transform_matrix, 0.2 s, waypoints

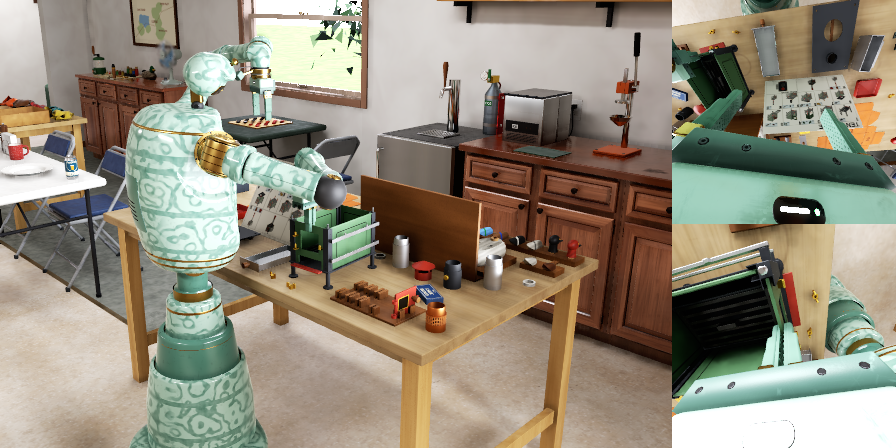R 350 -142 186, 0 0 -100, -90 -43 0, 3. L 309 170 499, 0 0 -100, 0 100 0, 110. Base. Camera -436 -2069 872, 39 87 -31, 91 -41 0
right matrix: 0.434 -0.901 -0.001 0.350 -0.901 -0.434 0.005 -0.142 -0.005 -0.001 -1.000 0.186; gripper: 0.003
left matrix: -1.000 0.000 0.000 0.309 0.000 1.000 0.000 0.170 0.000 0.000 -1.000 0.499; gripper: 0.110
base: 0.000 0.000 0.000

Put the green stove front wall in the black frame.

right matrix: 0.433 -0.901 -0.002 0.350 -0.901 -0.433 0.005 -0.142 -0.005 -0.001 -1.000 0.185; gripper: 0.030
